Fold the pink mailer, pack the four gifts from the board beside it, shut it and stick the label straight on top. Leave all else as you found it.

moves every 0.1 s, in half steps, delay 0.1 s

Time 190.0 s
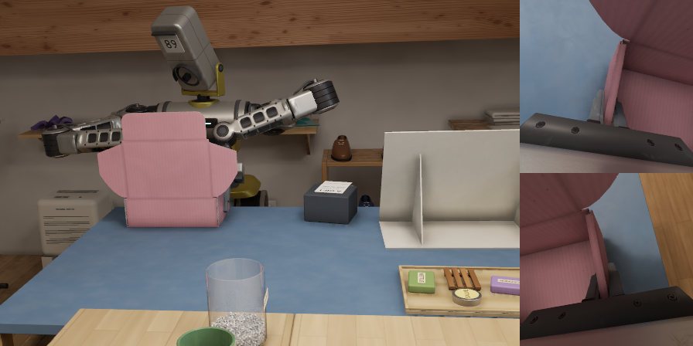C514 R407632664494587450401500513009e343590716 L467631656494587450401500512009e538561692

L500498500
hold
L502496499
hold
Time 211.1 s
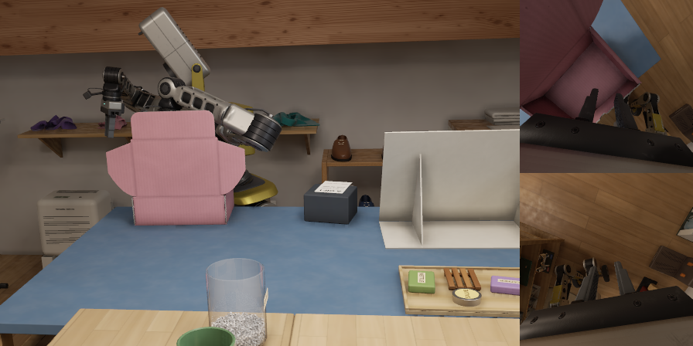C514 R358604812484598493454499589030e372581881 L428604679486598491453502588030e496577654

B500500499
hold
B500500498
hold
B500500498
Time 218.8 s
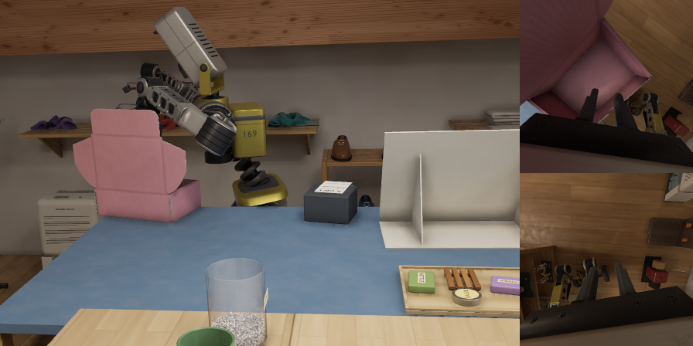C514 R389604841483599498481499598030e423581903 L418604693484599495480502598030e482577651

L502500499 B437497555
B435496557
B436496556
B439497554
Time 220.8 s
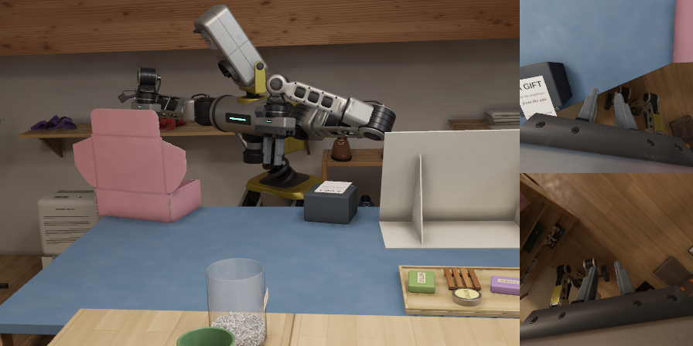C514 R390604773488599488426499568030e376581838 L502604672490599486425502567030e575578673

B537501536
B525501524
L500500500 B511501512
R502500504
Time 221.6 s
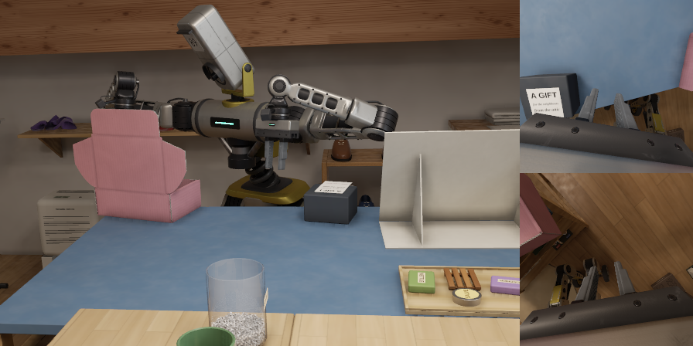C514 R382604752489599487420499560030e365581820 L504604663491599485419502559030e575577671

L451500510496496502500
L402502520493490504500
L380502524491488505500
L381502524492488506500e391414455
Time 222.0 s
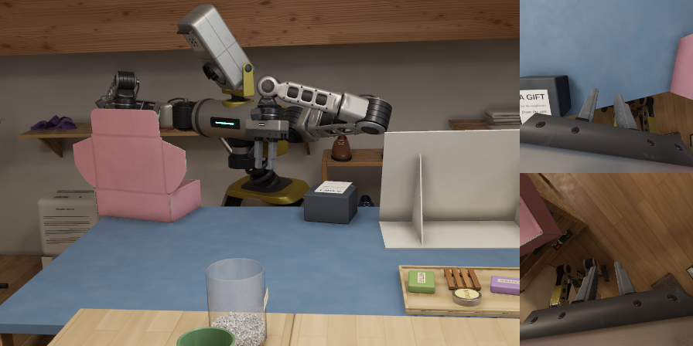C514 R382605752489598487420499560030e365581820 L490604665491598481416503555030e562564662

L383504523493490508500e381424467
L381508519493490508500e375436477
L380514517493490508500e370450484
L381520515492488506500e369464492
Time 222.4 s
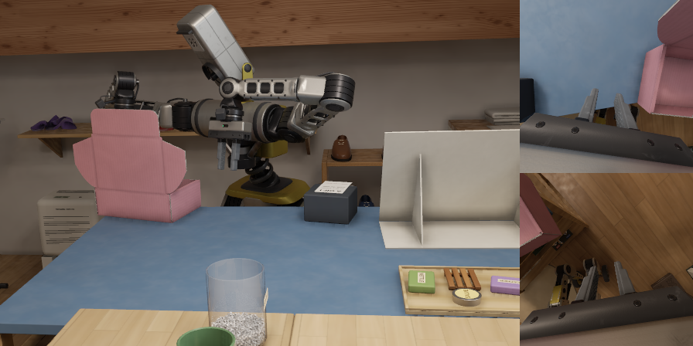C514 R382604752489598487420499560030e365581820 L465606670488596475412502548030e535550656

L381526510492488506500e371478500
L390528505495490507500e384492506
L431518502497494506500
hold
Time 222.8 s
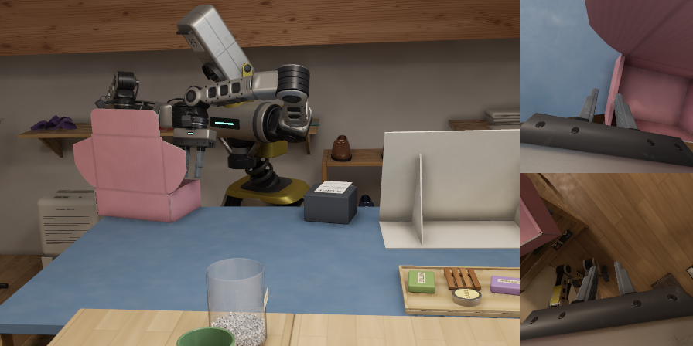C514 R382605752489598487420499560030e365581820 L441611672487594470409501541030e512547657

hold
hold
L496534493
L494570488
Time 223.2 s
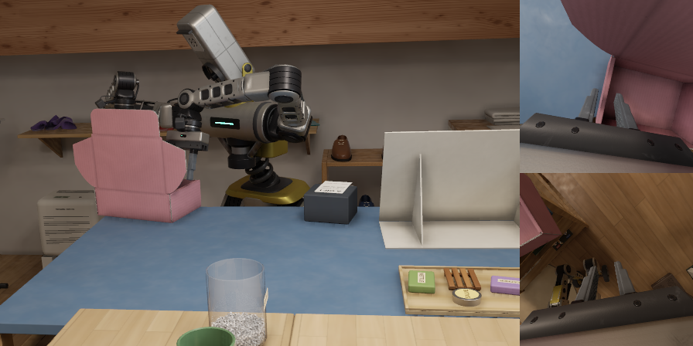C514 R382604752489598487420499560030e365581820 L440612672486594469409500540030e511548657

L493586486
L495576487
L498546492
L499516498
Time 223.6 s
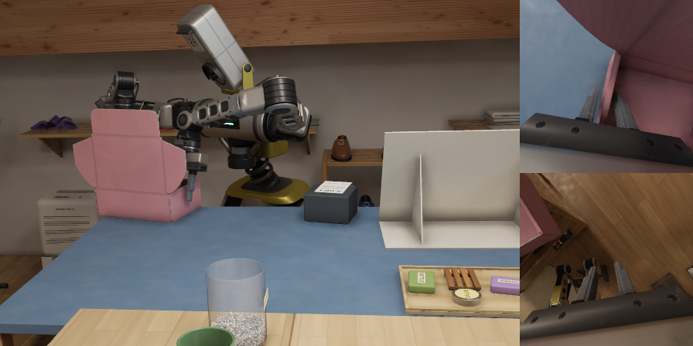C514 R382604752489598487420499560030e365581820 L439629669486594469409500540030e507556654

hold
L500500500500500500470
hold
hold
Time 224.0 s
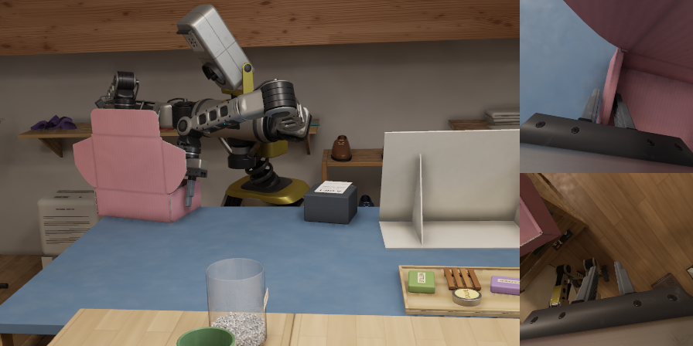C514 R382604752489598487420499560030e365581820 L439629669486594469409500540009e507556654

hold
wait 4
L503498501
L511498499500498500500
L521496496500494500500e514492502
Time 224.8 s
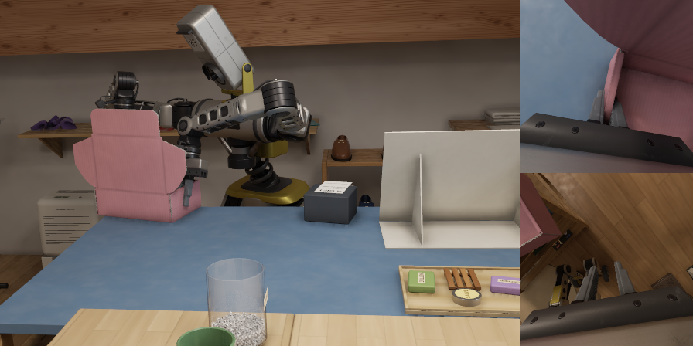C514 R382604752489598487420499560030e365581820 L440629669486594469408500540009e508556653

L535498493500488500500e525490500
L548498493500484500500
L560498489500482500500
L568500487500480500500
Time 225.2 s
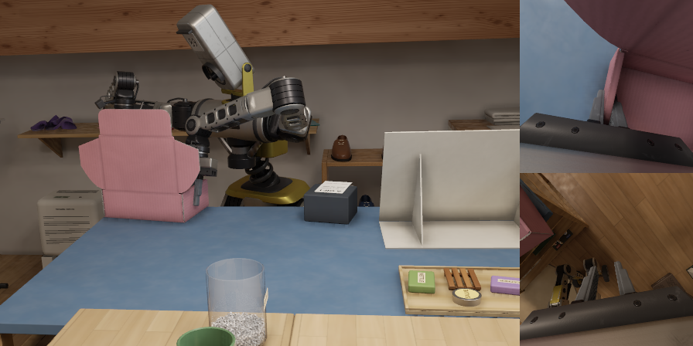C514 R382604752489598487420499560030e365581820 L450629667490594467405500530009e516554653

L570500488500478500500
L569498489500478500500
L561498491500480500500
L552500491500484500500
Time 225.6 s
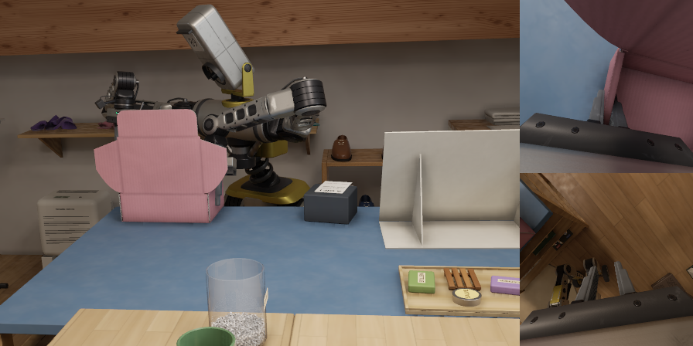C514 R382604752489598487420499560030e365581820 L464629664495594466401500514009e529556653

L537502494500488500500
L525502496500492500500e521498505
L511502499500496500500e509496504
hold
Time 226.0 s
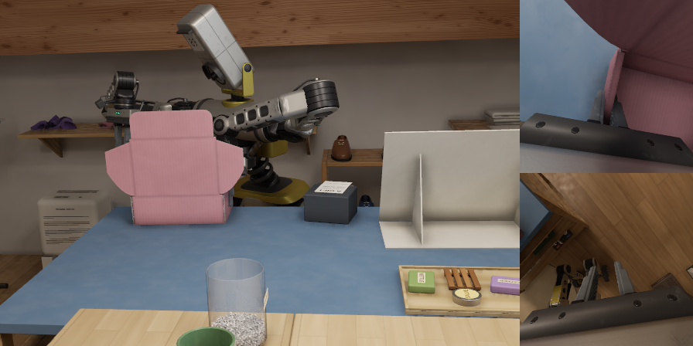C514 R382605752489598487420499560030e365581820 L470629663497594466400500508009e535556653

L500500500
hold
L500500500500500500521
hold
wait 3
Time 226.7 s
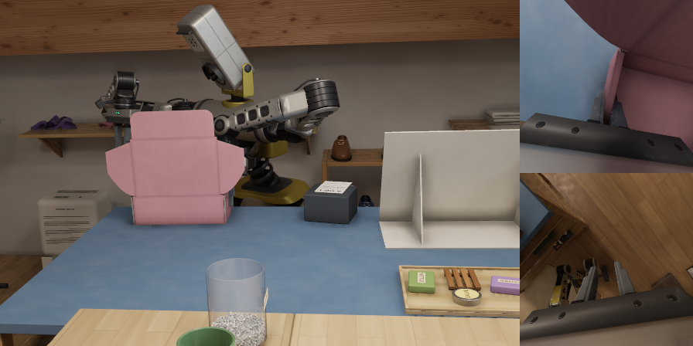C514 R382604752489598487420499560030e365581820 L470629663497594466400500508017e535556653

hold
L500494500
L500464504
L500430509
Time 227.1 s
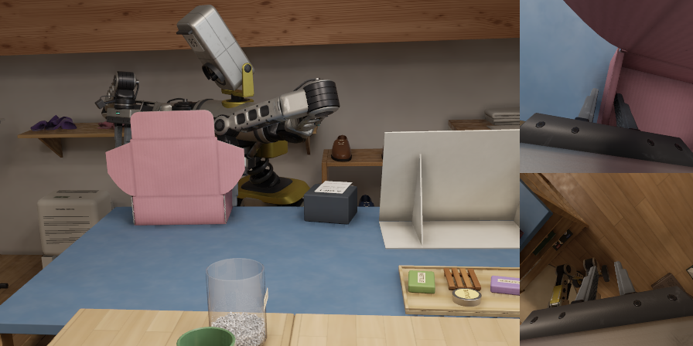C514 R382604752489598487420499560030e365581820 L470628664497594466400500508030e535555654

L499412512
L508412511
L552428504504500498500e569494525
L601448495510500497500e620534532
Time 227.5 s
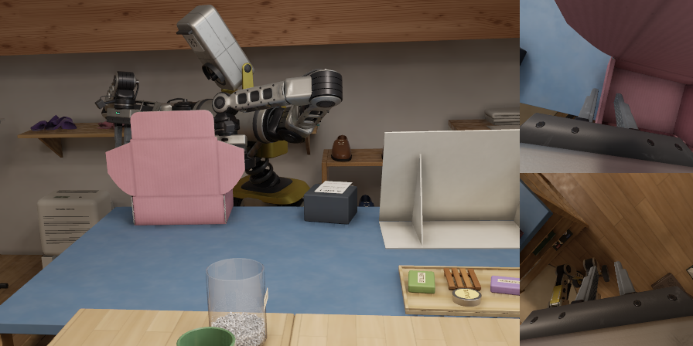C514 R382605752489599487420499560030e365581820 L472610666497594466400500508030e544551659

L629474483515500499500e645580540
L633498469515496499500
L619510451508484498500
L604514435498468496500
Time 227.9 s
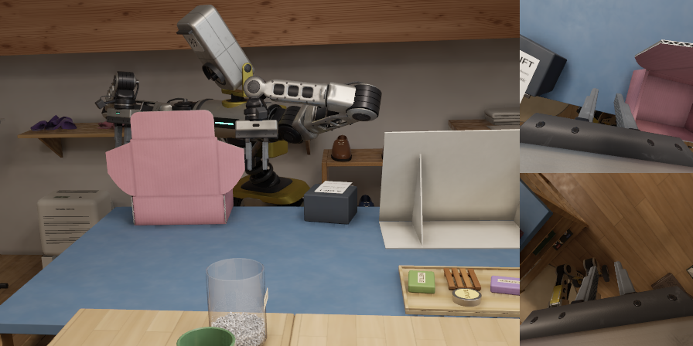C514 R382604752489598487420499560030e365581820 L499605661498597475400499506030e572571668

L584514415486454494500
L573514401478446493500
L566514393477442494500
L563514391476442497500
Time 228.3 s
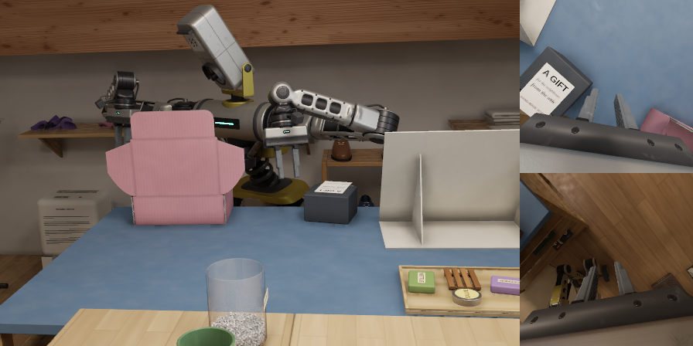C514 R382604752489598487420499560030e365581820 L516608642510594467404500472030e577581672

L562512389475442495500
L564512390475442495497
L564514390475444495500
L564516390475446495500
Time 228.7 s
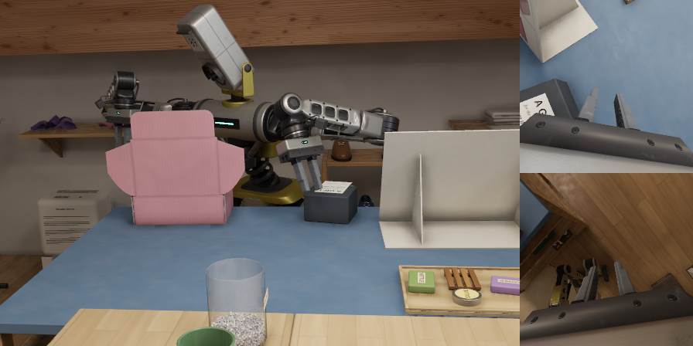C514 R382604752489598487420499560030e365581820 L529610619528587460424494435027e576581671

L570520387478452496500e478478480
L575522384482458496497e475476479
L578524382482464496500e467478472
L579524384482466496500e456482464
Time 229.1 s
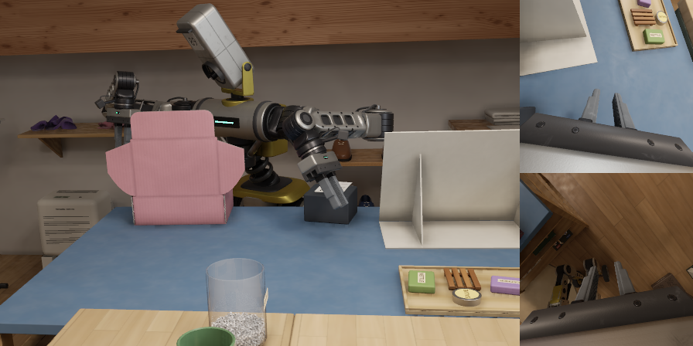C514 R382605752489598487420499560030e365581820 L544615595544581461451486414024e570576666

L575522393485468497500e447484460
L570522400485470497500e435490453
L553516420487476496500
L535510446489484497497
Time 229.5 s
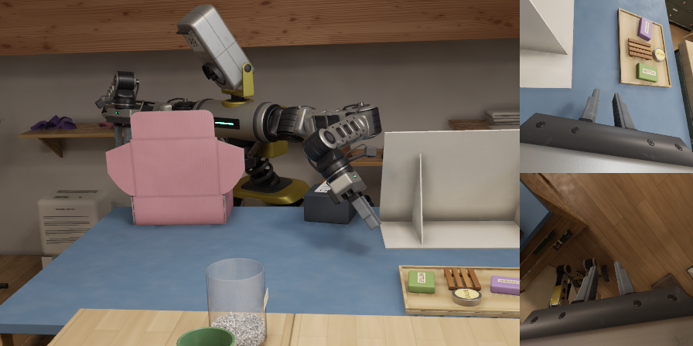C514 R382604752489598487420499560030e365581820 L560619572554577465472477407024e557574657

L522506464494490497497
L520506469495494498500
L518508470495494498500
L521506471495492498500
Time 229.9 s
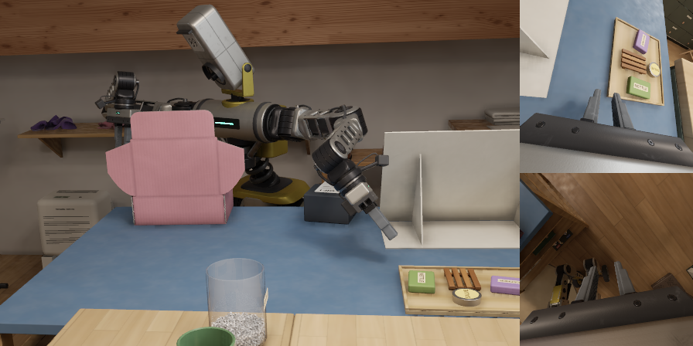C514 R382604752489598487420499560030e365581820 L565621565557575466479474406021e549575653

L518506470497492499500
L518504470497492499500
L514504479497494499500
L506502490497496499500
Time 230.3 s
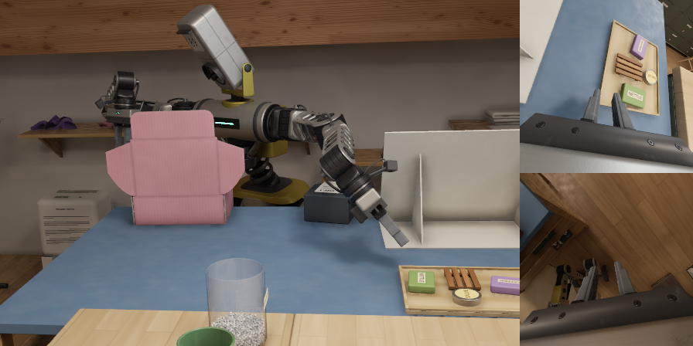C514 R382604752489598487420499560030e365581820 L569622558560574468485472405021e535581648

hold
L500500500
hold
hold
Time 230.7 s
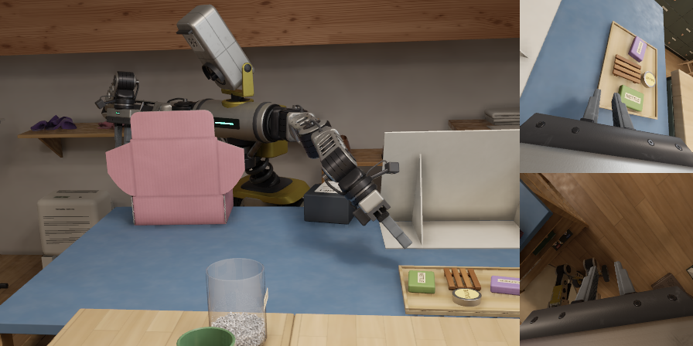C514 R382604752489598487420499560030e365581820 L570622558560573469486471405021e533581647

hold
L506530499498500501500
L515558499496500500500
L513556500
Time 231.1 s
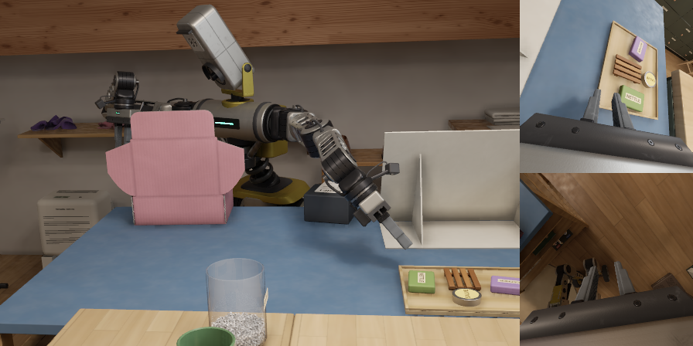C514 R382605752489598487420499560030e365581820 L570627558560573468486470406021e535584648

L504532500
L497512499
L500504500
hold
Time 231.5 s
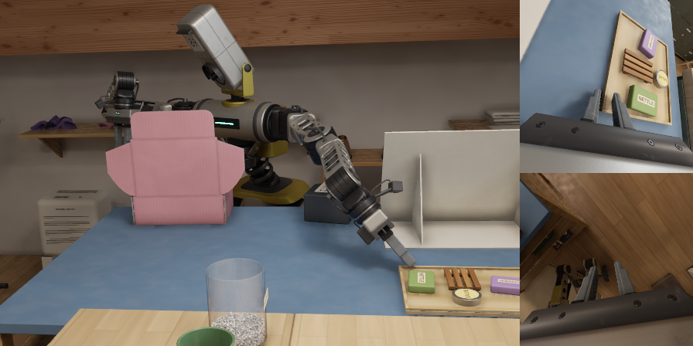C514 R382604752489598487420499560030e365581820 L572633558560573467486469406021e535586648

L500500500500500500479
hold
hold
hold
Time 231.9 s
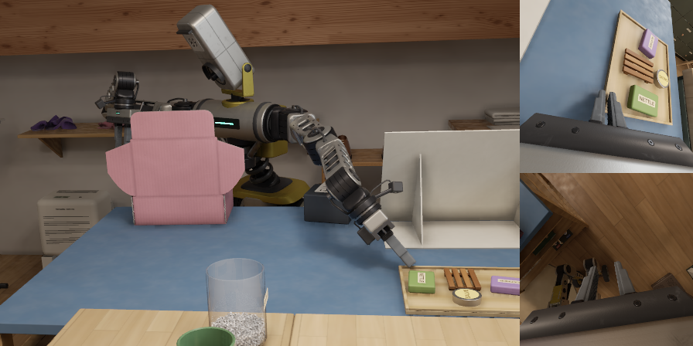C514 R382604752489598487420499560030e365581820 L572633558560573467486469406006e535586648

L497500499
L489500501501502502500
L477500503501502506500
L453500509504504512500
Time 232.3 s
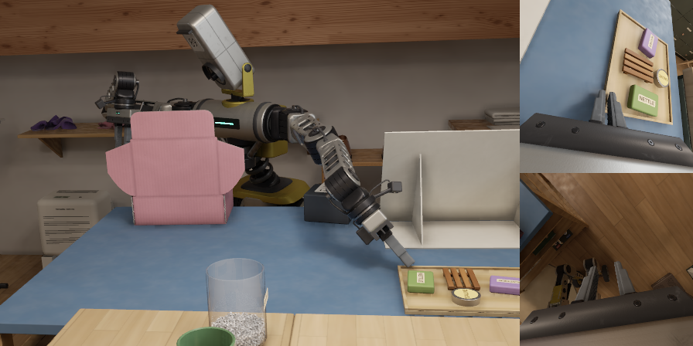C514 R382604752489598487420499560030e365581820 L570633558559574467486470406006e537585648

L435502514506504515500
L424502515507506519500
L424502515507506519500
L424502515507506517500
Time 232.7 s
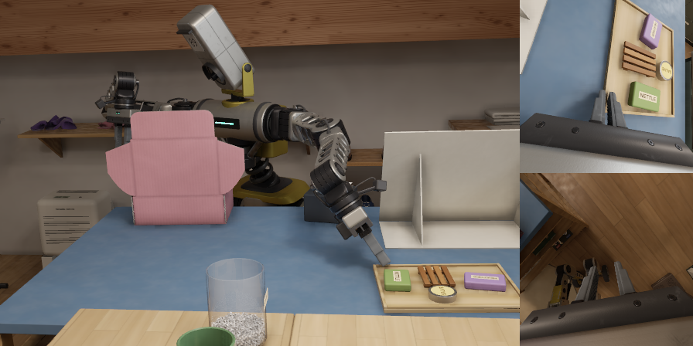C514 R382604752489598487420499560030e365581820 L555633562549582470486473405006e540581649

L426502514507506517500
L425502512507506519500
L424502515509506518500
L422502516507506517500
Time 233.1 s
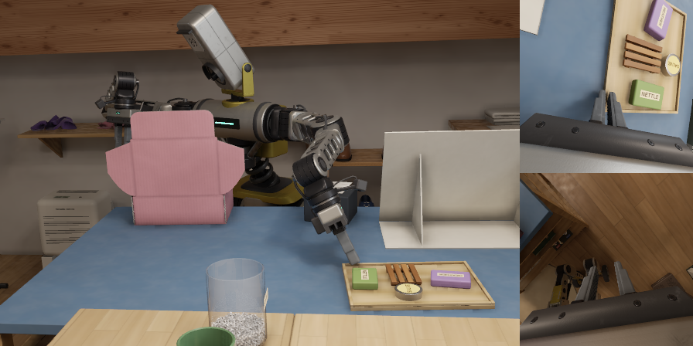C514 R382604752489598487420499560030e365581820 L539633565537589473486477404006e538579649

L428502513507504517500
L446502510505504513500
L469502505
L486502503500502504500
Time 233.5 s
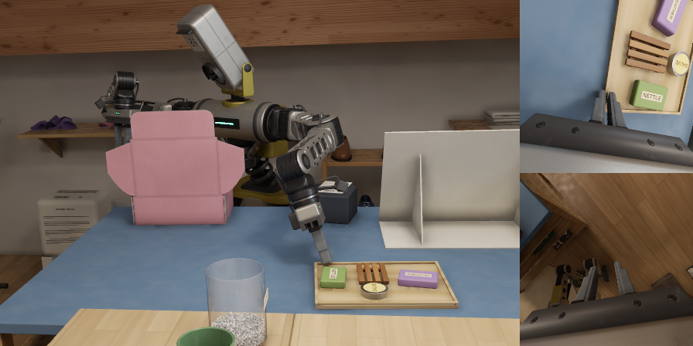C514 R382604752489598487420499560030e365581820 L527633567529592475486479403006e536578648

hold
hold
L489502501501502502500
L477502503503502505500
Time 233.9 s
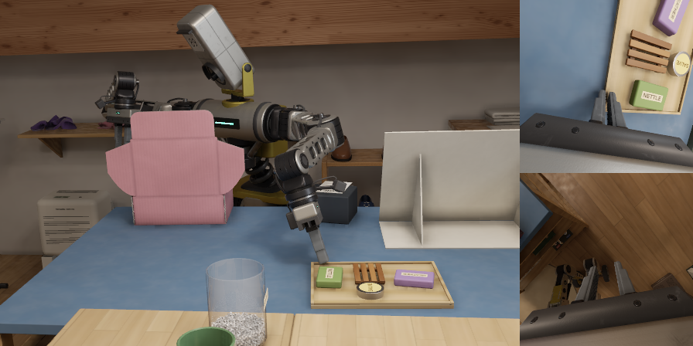C514 R382604752489598487420499560030e365581820 L526633568528593476486479403006e536578648

L451502510504504512500
L429504515506504515500
L414504520507506517500
L415504527507506517500
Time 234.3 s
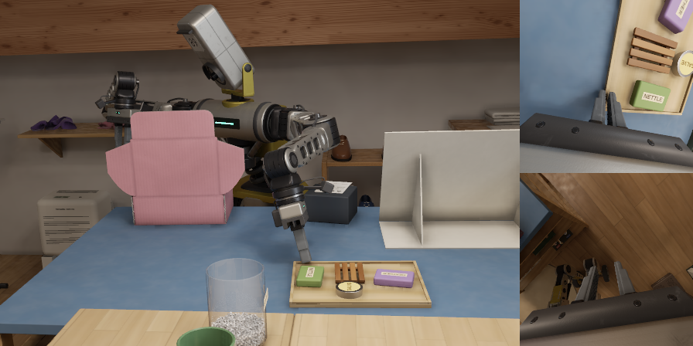C514 R382604752489598487420499560030e365581820 L513634571519596479486482403006e533578648

L423504538507504514500
L433504553507502510500
L450504569509502504500e529486508
L469504579510502502500
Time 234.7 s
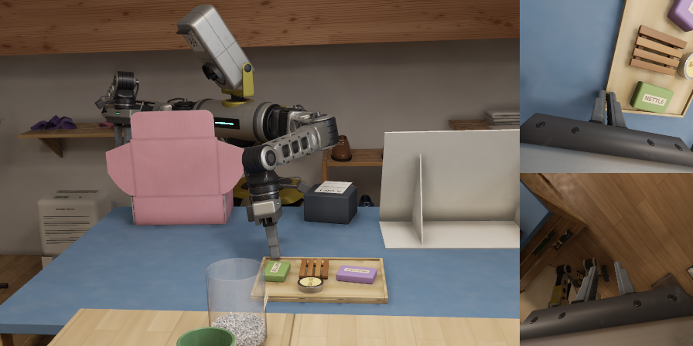C514 R382605752489599487420499560030e365581820 L499634581512598483485485402006e535576648

L487504583512500501500
L500504586511498499500
L505504588511498499500
L506504589511498499500
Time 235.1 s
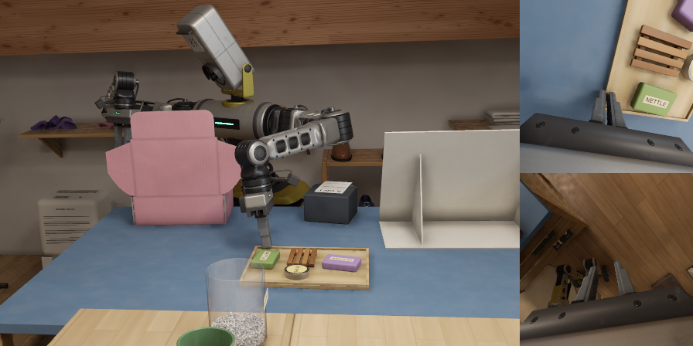C514 R382604752489598487420499560030e365581820 L497634599512599489484491402005e546575651

L506504589
L508504584
L507504562
L505504536
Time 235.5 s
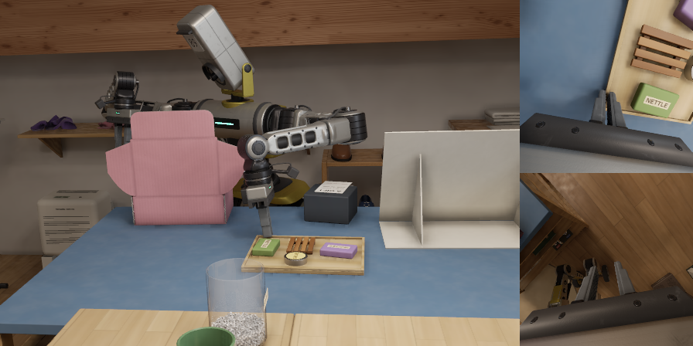C514 R382604752489598487420499560030e365581820 L498634616513599491484493402005e554576655

L504504516
hold
hold
L503504501502498499515
hold
